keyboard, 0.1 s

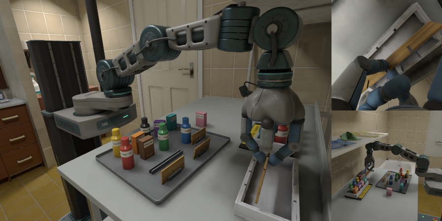R 213 230 342, 2 100 -2, 81 -3 -58, 0, tips 0 -8 157, 126 0 136, 0 11 158, 24 0 99. Base. Camera 315, -2 30 95, 100 6 0

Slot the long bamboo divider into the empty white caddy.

> x1
